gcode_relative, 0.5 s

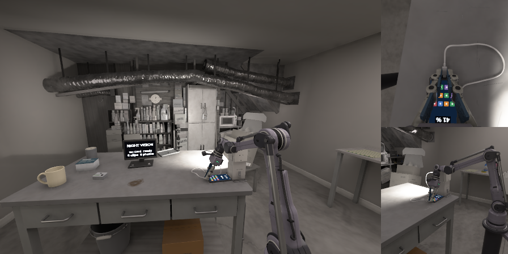R 394 -257 26, 29 30 -91, 71 -70 0, 10. Camera 54 405 464, 57 -80 -17, -82 -58 0

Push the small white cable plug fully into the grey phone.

G91 G1 X-5.3 Y-4.8 Z-0.8 A0.0 B0.0 C0.0 S0.5
